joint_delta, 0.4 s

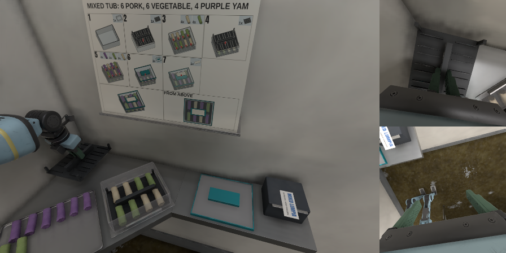R joints 8 113 9 134 104 -72 46, 329 -362 1023, 0 0 -100, 0 -100 0, 110. L joints 86 63 -70 60 83 -68 -6, 565 588 881, 25 0 -97, -2 -100 0, 13. Torso joints 455. Base. Head 14 35. Camera 170 21 1388, 80 20 -57, 24 -97 0

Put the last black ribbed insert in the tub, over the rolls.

R502500501499501499499500 L531590474736496468599487 T499 B500500500
